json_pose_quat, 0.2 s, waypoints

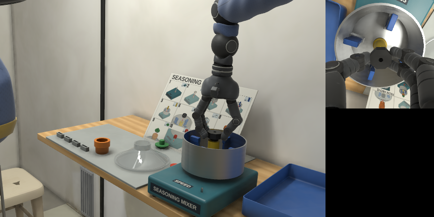R 677 -429 188, 1 2 -100, -4 100 2, 34, tips 0 -28 176, 15 29 178, -15 28 178. Base. Camera -327 -744 523, 87 43 -25, 46 -89 5
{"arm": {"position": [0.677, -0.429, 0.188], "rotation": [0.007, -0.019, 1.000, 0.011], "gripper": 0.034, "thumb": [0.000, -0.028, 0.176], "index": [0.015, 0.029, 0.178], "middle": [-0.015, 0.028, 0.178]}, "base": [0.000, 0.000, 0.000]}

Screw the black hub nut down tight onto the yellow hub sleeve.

{"arm": {"position": [0.676, -0.429, 0.188], "rotation": [0.004, 0.180, 0.984, 0.009], "gripper": 0.019, "thumb": [0.000, -0.017, 0.173], "index": [0.015, 0.019, 0.175], "middle": [-0.015, 0.019, 0.175]}}
